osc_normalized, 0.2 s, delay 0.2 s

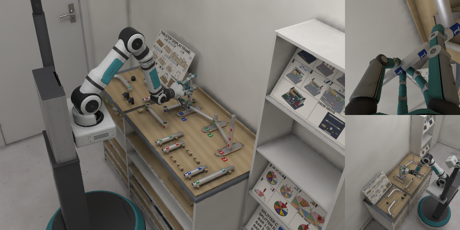R 689 161 189, 91 35 -21, -36 93 -1, 19, tips 0 -19 146, 95 -31 143, 9 14 146, -9 14 145, -89 -29 145. Base. Camera -228 -1590 1488, 34 72 -60, 91 -42 1

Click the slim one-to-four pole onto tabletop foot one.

[0.000, -0.003, -0.032, 0.000, 0.000, 0.000, 0.95, 0.000, 0.000, 0.000, 0.000, 0.000, 0.000, 0.000, 0.000, 0.000, 0.000, 0.000, 0.000, 0.000, 0.000, 0.000, 0.000, 0.000, 0.000]
